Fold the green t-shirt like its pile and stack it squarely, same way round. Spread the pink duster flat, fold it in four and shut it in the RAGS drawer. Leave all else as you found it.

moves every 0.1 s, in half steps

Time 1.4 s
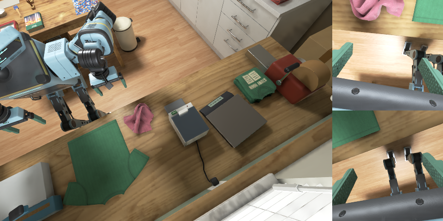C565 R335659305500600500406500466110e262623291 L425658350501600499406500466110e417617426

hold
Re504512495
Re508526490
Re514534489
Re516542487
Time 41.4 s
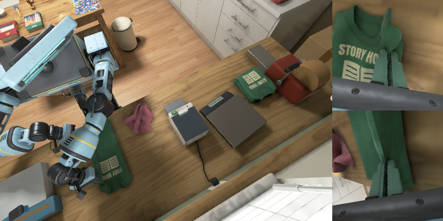C565 R378703306564576510431563464003e270670281 L408702248533593486414524455005e415655328

R525474513506500491500 L526472514505498492500
R529472515505500490500e518492495 L529472515507500488500
R530470517507500488500 L529472515507500486500
R530470517507500488500 L530470517507500486500e505478504
R530472517507500488500 L530472517507500486500
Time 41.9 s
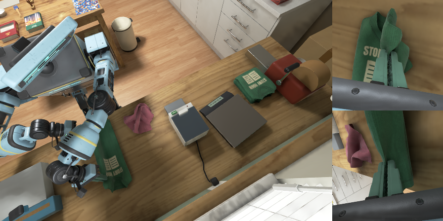C565 R386695310571569514437571467003e275669280 L415694252542590491417535456005e418651329

R531474518507500488500 L532474517507500486500
R531476518507500488500 L532478517507500486500
R532476517506500487500 L532478517507500486500
R532480517504500488500 L531478518507500486500
R530482517505500490500 L530480517507500486500
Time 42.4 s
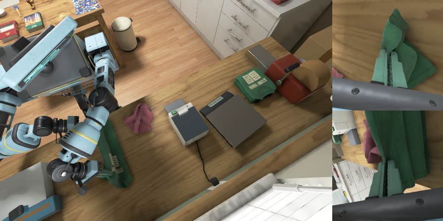C565 R395689315578560518446579472003e281670279 L424688257554584497422548459005e421647330

R528482518505500490500 L529484515507500486500
R526484514505500490500 L529486515507500488500
R525486513505500490500 L525486513505500490500
R522490512505500492500 L522488512503500491500
R513494509502500496500 L512494507503500493500
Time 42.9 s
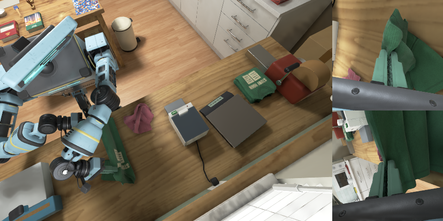C565 R402685318583552520453585475003e287673279 L431684260563578501428558462005e424646332

L504498502
hold
hold
hold
hold
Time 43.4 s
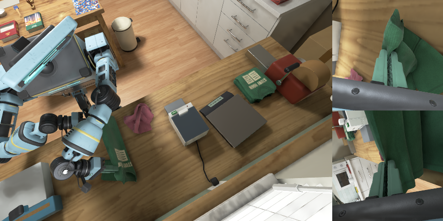C565 R402684319583552520453585476003e288673279 L432684261563577502429559462005e424646332

hold
hold
hold
hold
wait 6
R499508498502500499500 L500508500
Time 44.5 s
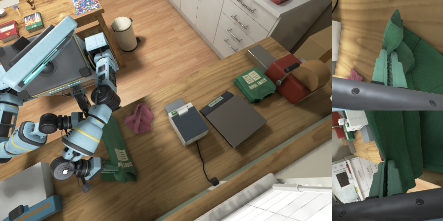C565 R402684319583552520453585476003e288673279 L432684261563577502429559463005e424646332

R497516499 L497516499
R494522499501500497500 L496522498502500499500
R493522497502500496500 L495524496502500496500
R493524497502500496500e483514504 L493524497
R492524495501500497500 L492524495
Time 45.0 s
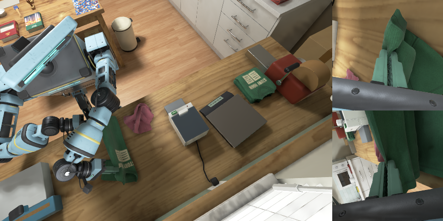C565 R401690318584550521455586477003e284678280 L430689260565576503430561463005e423649331

R490526495501500497500 L491526494
R487528494 L488528493
R486526493502500499500 L486526493
R485524491501500497500 L485524491498500501500
R484522489 L482524490498500504500
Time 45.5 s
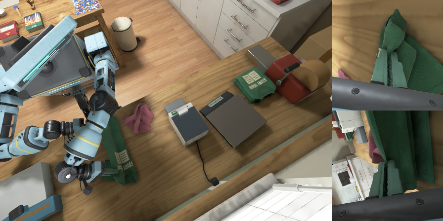C565 R398697316585548521457587477003e279682282 L427696258564577503430560463005e418653329

R481520489 L481520489497500507500
R481516489 L480516487495500508500
R479516490501500502500 L478514488495502510500
R479512490 L479512490495502510500e493496497
R481510489 L481510489495500508500
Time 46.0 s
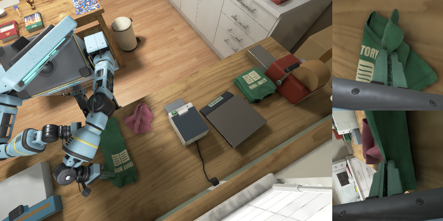C565 R392702313585548521456587477003e271683283 L421701255558582499425553461005e415655328

R481508489498500501500 L481506489495500508500
R482506490 L482506490495500508500
R490502495 L491504494
hold
L500500500
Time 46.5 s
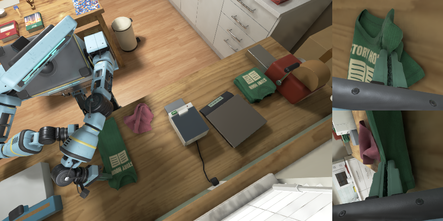C565 R389703311585549521456587477003e267683284 L418702253554584497422548459005e412656328

hold
hold
R495502496 L496500498499500503500
R491504494501500502500 L490504495497500507500
R486506493499500503500 L486506493495500508500
R485508491 L485506491495500508500
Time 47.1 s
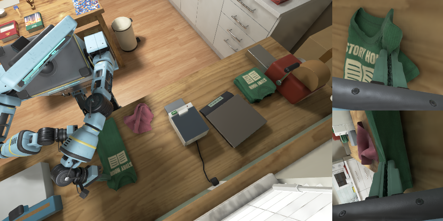C565 R386704310584550521455586476003e266682284 L416703252550586495420544458004e412656328

R485508491499500503500 L482506490495500508500
R483508492498500504500 L480508491495500508500
R482508490498500504500 L482508490495500510500
R482510490498500504500 L482508490495500510500
R482510490497500507500 L482510490495500510500
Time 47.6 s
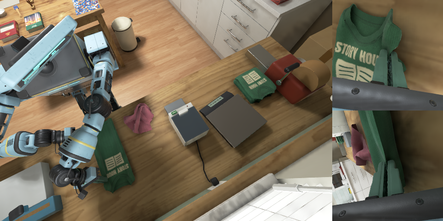C565 R382706307582553520452584475003e261681285 L411705249543590491417535456004e411657328

R479510490495500508500e486484500 L479512490493500512500
R479508490495500508500 L481512489493500512500
R482508490497500509500 L482510490493500512500
R482508490497500509500 L482508490495500510500
R483508492494500509500 L485508491495500510500
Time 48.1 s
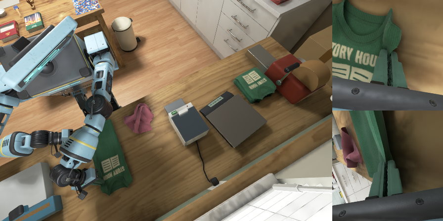C565 R376709305578561517445579472003e258678285 L406708247533593486414524455004e411658328

R486506493495500508500 L483506492497500509500
R488504493497500507500 L487506494495500508500
R492502495499500506500 L492504495
hold
hold
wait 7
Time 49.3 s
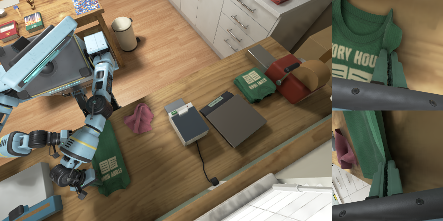C565 R374709303575564516442576470003e257676285 L403709246529594484413519454004e411659328

R499500498497500499510 L499500498500500500510
R499500498497500499513 L497502499501502502515
R497500499 L496502498499502503500
R496500498 L496502498498500504503
R492500495 L492500495497500507500
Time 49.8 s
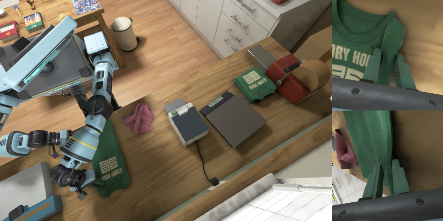C565 R373709303575564515442575469016e256676285 L403709245527595483412517455022e412659328

R488500493498500504500 L487500494495500510500
R483500492497498507500 L483498492493500512500
R482500490495498508500 L482498490493500512500
R480498487494500509500 L481496489494500513500
R478496488495502510500 L481494489494500513500
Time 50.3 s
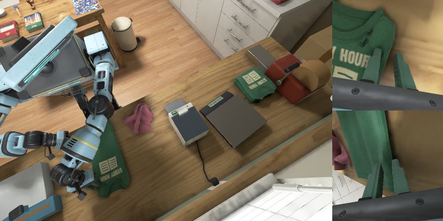C565 R368709300571570513437570466016e254674286 L398709242516596478411504454022e413660328

R479490490494500513500 L483492492493500512500
R482484490493500514508 L486486497493500512504
R486476493492498517500 L493472504498500511500e521482503
R488464493491498523507 L496460512501500509505
R490450495490498528500 L502448525505500504500
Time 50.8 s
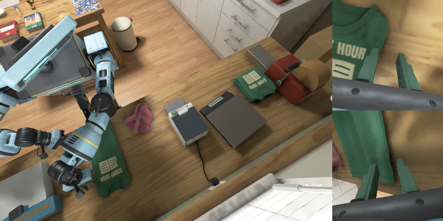C565 R364702298557582508426555461031e256666284 L395701244507597475411495454031e418657329

R491442497489498531500e549434483 L507442541510500501500
R493440500490496533500e555428486 L516440554511500498500
R494444502492496531500e558432491 L522442564512500497500
R499448503492498531500 L528448573514500500500
R500454504493498533503 L529454579513500506503
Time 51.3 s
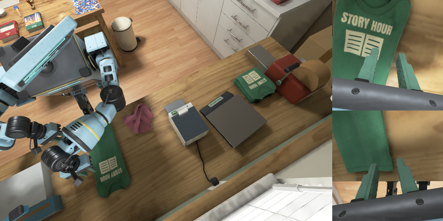C565 R362686298530595502415528455031e270648281 L400686260507599486411500454031e431649333

R504460507495498532500 L536462582510500505500e574482533
R507466507495498529500 L539464582510500505500e574482541
R508474509496498527500 L539472582510500505500
R508482509496500524500 L540482581510500505500
R512486507499500520500e528486503 L539490572509500503500e560466552
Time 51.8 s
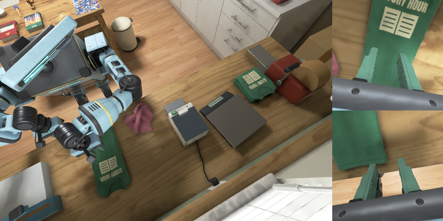C565 R364679301505600498411504454034e287636282 L411678282503600494411500454034e451647344

R510490505503500515500e535486506 L533496562509500503500e549460550
R508494505 L522496545e534484535
L513500527504500502500e518496517
R502504499 Le506500506
L501500502
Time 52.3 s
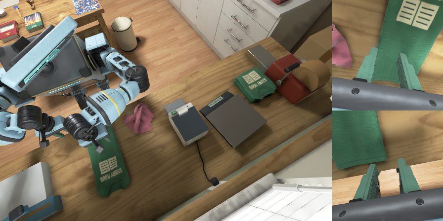C565 R366678301500600500411500454034e292635283 L415678291501600497411500454034e459642353

hold
hold
R502500499502506499503 L500500500500508500503
R502500496502514499506 L502500499498516501506
R503502493502518499500 L504502500497518502500
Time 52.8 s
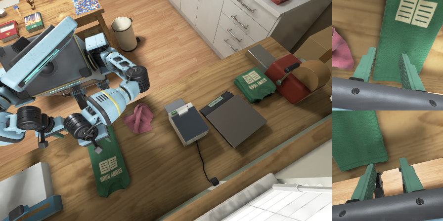C565 R366678301501600500408501460040e292635283 L415677291501600496408499461040e459642353

R503502493503518498504 L504502500499520503504
R503502493503520498500 L503502498499522503500
R503502491503522498505 L502502499497524502505
R505502490503524498500 L503504501497526502500
R505502490503524498505 L504504500498526501505
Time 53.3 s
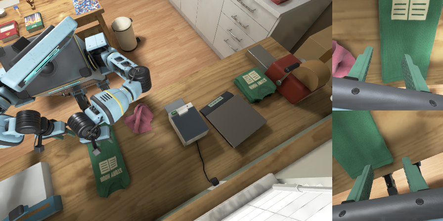C565 R368678298503600503402504479054e291635283 L416678291498600495402497483054e461644354

R505502490503524498500 L503504498498526501500
R507502488503526498505e497492502 L503506498498528504505
R507504488503526498500e497492502 L503506498498528504500
R507504488503526498506e494502499 L503506498497530502506
R507506486503526498500e496506498 L502506499497530502500
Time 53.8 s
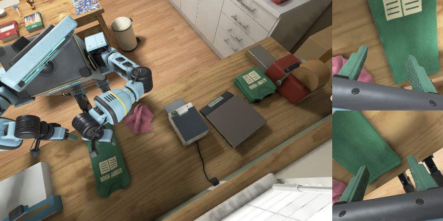C565 R369679295506600505400506504065e291635283 L417680290494600493401494510065e462646355

R509506485502528496505 L502508499498530504505
R509506485502530496500 L502508499498532504500
R510506482505528497506 L502508499497532502506
R510506482505528497500 L502508499497532502500
R510506482503530498506 L501508497498532504506
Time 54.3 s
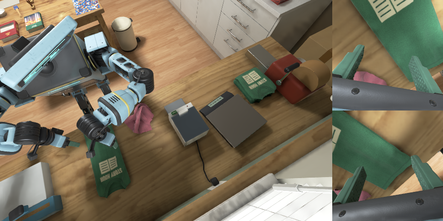C565 R372681290511599507405508531082e290636282 L418682290489599493408493539082e464650356

R511506481503532498500 L499508498497530502500
R511508481506530498505 L499510498496528500505e505506504
R513508480506530498500e507500500 L501510497494528502500e505502504
R516508478504532500506 L501508497496528500506
R520508475504532500500 L499506498494528502500
